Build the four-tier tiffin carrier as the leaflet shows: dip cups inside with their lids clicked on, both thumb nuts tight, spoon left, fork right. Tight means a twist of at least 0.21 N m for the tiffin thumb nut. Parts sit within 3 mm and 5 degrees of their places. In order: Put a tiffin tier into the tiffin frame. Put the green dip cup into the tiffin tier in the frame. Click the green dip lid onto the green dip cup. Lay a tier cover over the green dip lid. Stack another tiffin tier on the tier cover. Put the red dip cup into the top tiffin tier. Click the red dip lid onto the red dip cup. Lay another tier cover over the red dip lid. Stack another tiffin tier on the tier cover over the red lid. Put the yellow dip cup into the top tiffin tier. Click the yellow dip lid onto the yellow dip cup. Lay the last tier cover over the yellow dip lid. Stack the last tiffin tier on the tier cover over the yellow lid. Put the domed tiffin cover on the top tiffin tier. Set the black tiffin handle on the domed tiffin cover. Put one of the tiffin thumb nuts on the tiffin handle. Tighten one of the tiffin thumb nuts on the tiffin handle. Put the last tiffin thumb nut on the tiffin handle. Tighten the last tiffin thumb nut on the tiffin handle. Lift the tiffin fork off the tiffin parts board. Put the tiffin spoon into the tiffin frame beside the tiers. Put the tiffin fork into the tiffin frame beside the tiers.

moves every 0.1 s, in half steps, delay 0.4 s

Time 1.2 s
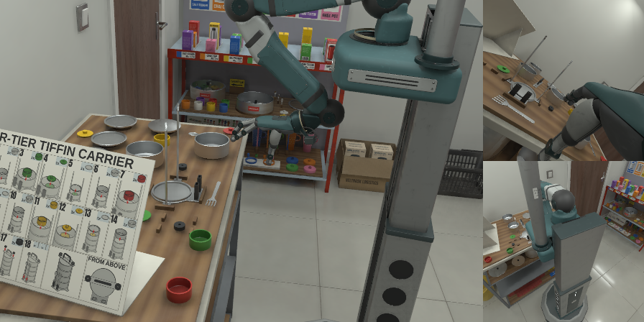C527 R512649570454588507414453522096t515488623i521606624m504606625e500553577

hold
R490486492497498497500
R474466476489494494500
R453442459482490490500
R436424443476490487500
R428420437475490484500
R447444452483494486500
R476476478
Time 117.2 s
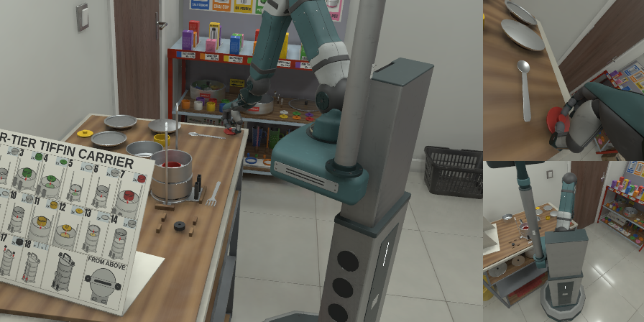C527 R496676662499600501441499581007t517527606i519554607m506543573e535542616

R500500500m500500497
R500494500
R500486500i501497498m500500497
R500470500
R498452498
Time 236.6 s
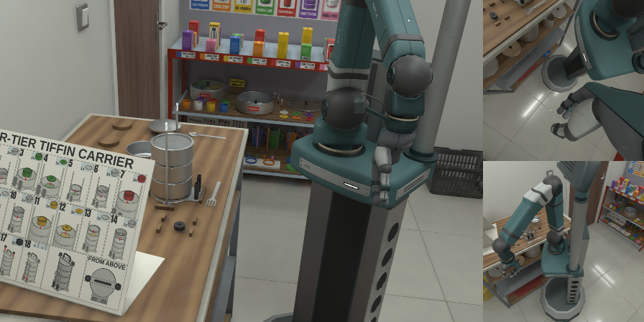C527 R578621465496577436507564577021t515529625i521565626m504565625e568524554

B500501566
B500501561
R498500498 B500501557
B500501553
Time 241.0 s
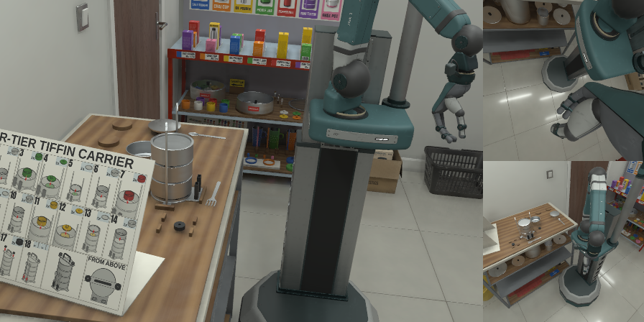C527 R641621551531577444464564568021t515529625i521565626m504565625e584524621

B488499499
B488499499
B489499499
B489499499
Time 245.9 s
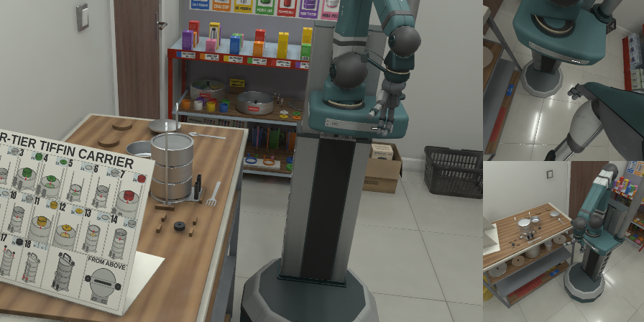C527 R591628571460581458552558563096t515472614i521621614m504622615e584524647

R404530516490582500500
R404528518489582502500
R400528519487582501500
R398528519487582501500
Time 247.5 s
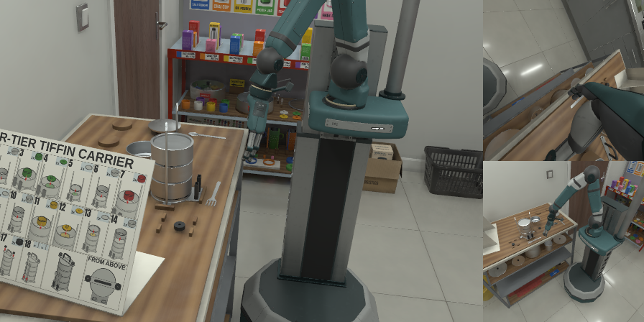C527 R503652591477586545486543411096t515472614i521622614m504623615e565528626

R356500522466564517500
R355494518466560517500
R358486513466556515500
R366482506466550515500
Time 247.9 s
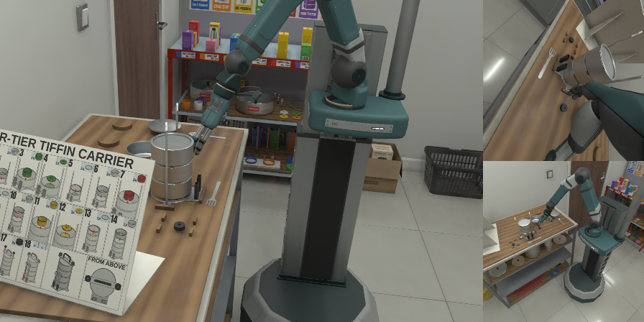C527 R475654595491594534439522424096t515472614i521622614m504623615e550534625

R389480503470540514500
R418482499477528511500
R455488501
R484496501495504503500
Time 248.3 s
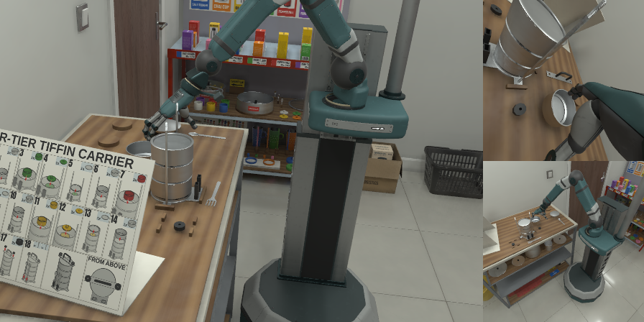C527 R449652597493598516414502449096t515472614i521622614m504623615e540539626

hold
R500500500
hold
hold
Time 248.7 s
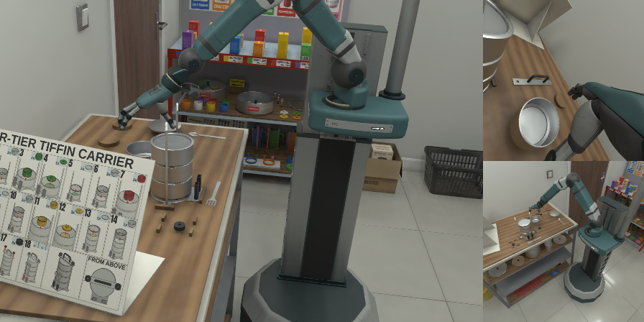C527 R435650596489599505407492464096t515472614i521622614m504623615e532544626

hold
R499520494
R497542487500498500500
R494556482500496500500
R496558483
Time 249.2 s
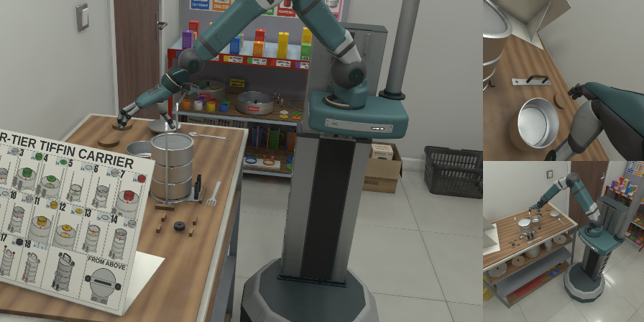C527 R435650596489599505407491464096t515472614i521622614m504623615e532544626

R499558487
R499554494
R500544498
R500532500
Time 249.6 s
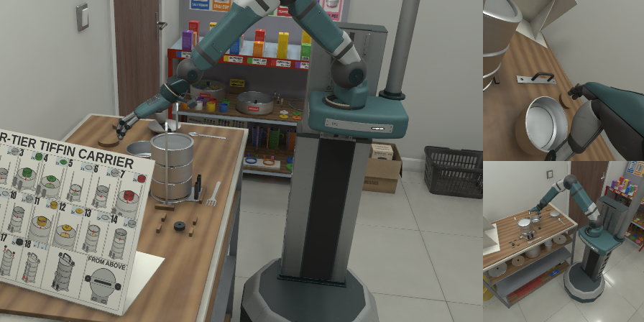C527 R434658593489599505408491463096t515472614i521622614m504623615e529548624

R500516500
R500506500
hold
Rt500503503i500495504m500495504
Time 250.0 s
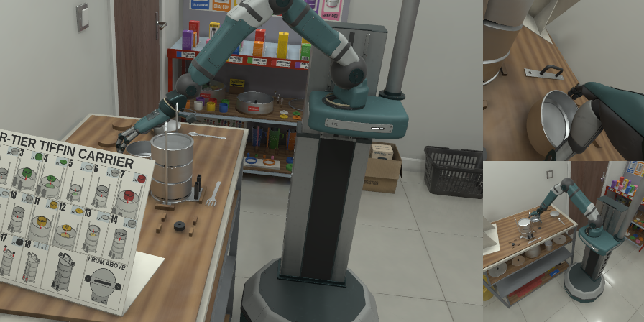C527 R434669592489599504408491463096t515472614i521622614m504623615e523555622

Rt500505503
Ri500494504m500495504
Rt500501500i500493504m500494503
Rt500497498i500498501m500494504
Rm500494503
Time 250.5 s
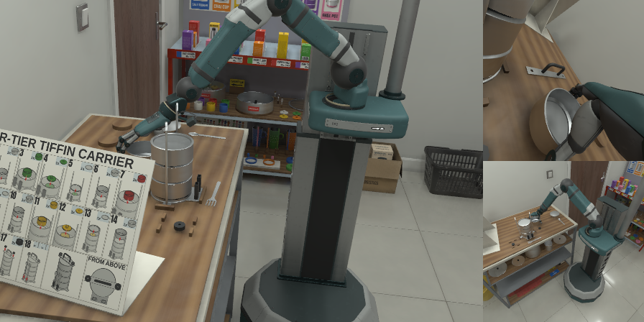C527 R434670592489599504408491463096t515473615i521620616m504620617e523555622

Rm500495503
Rm500495503
Rm500495502
Rm500495501
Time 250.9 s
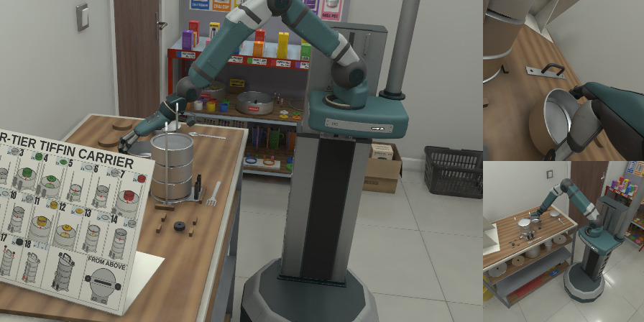C527 R434670592489599504408491463096t515474615i521616619m504613622e523555622

Rm500495501
Rt500502501i500498501m500499500
Rt500507503i500494502m500498500
Rt500512505i500491503m500496500
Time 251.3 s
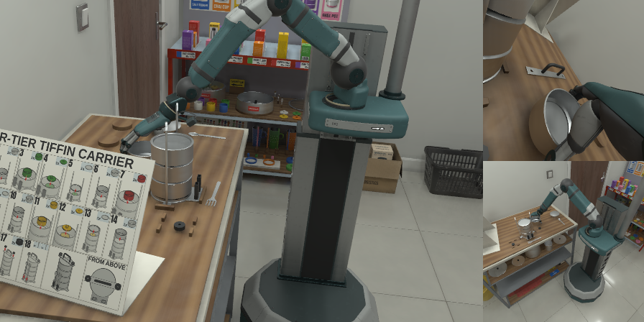C527 R434670592489599504408491463096t516472614i521616618m504608624e523555622

Ri500492503m500495501
Rt500509504i500491504m500492502
Ri500491504m500491502
Rt500505502m500491501
Ri500490504
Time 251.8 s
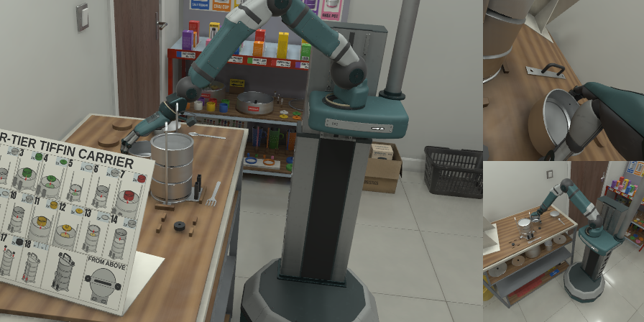C527 R434670592489599504408491463096t515480618i521611620m504605624e523555622

R500500500
R500486500
R500466500
R496432499502498500500
R495406497
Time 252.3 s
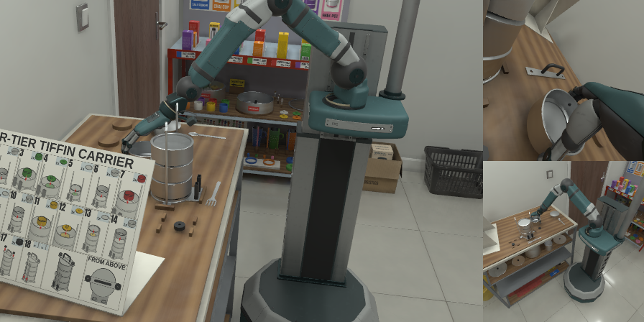C527 R434669592489599504408491463096t516483619i521611621m504604626e523555622

R491390494502498498500
R488386489503498497500t498503501
R483386482503496497500
R479388475502494498500
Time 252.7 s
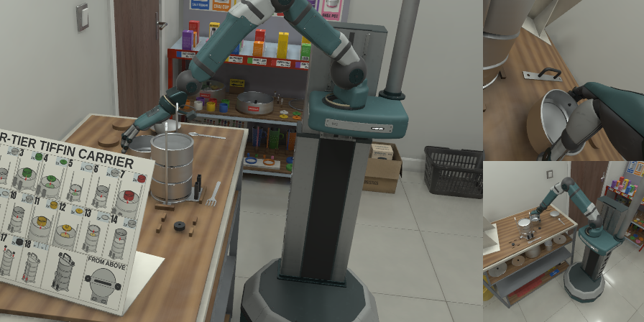C527 R434663592489599504408491462096t516483619i522611621m504604626e526552623

R476390468504492499500
R477394464504492499500
R479396457502492500500
R482400449502490502500
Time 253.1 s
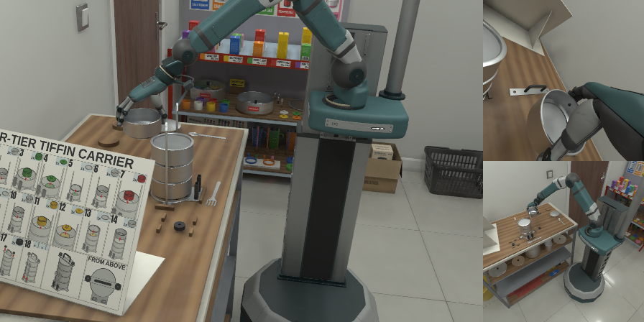C527 R431640590490599506409493460096t516483619i522611621m504604626e534544625

R491404439501488504500
R498410432499488506500t498503501i498489503m501491501
R516420424496488509500
R534434419494488511500
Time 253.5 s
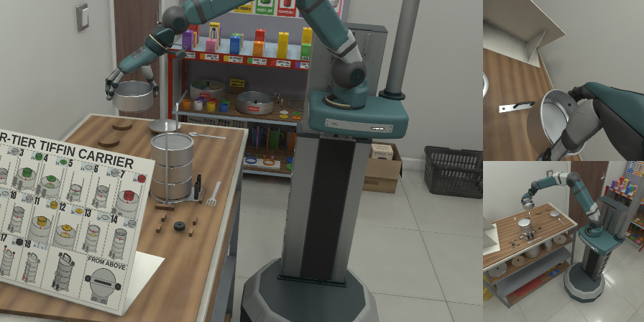C527 R427618583490599507411495455096t516483619i522611621m504603626e536542623

R556468422492488509500
R573504428492488507500
R580540443493490503500
R579564458496492499500
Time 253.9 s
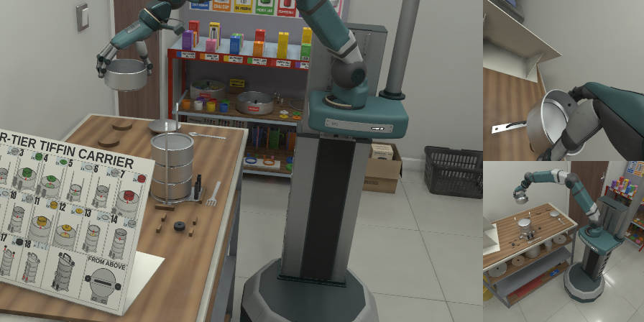C527 R426599569486599506415491447096t516482619i521610621m504603626e537543620

R571582472499494496500
R561586480500494492500
R550580486502496492500
R541572490502496492500
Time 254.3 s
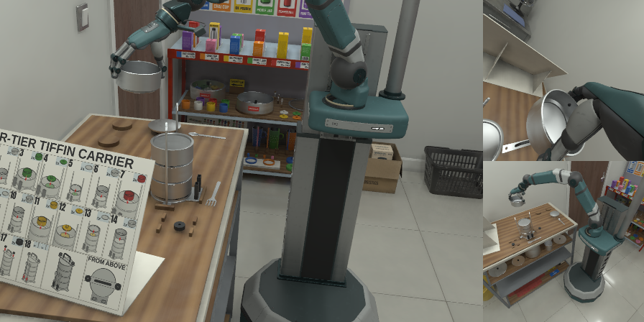C527 R441600554481598499421484441096t516482619i521609621m504603626e548536618

R534562495504498493500
R527552498
R516530499501498496500
hold
